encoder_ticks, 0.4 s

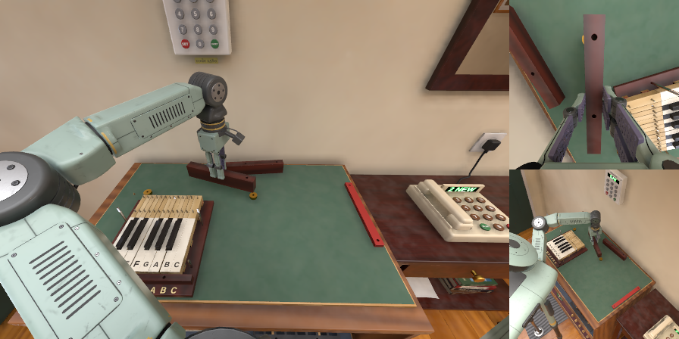R joints -37 110 82 96 69 95 71, 716 -125 122, 1 0 -100, -73 68 -1, 27. Torso joints 617. Base. Camera 234 -34 517, 71 -31 -64, -40 -92 0
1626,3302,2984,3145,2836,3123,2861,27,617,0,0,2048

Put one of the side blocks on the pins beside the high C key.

1490,3276,2843,3286,2797,3212,3231,0,617,0,0,2048
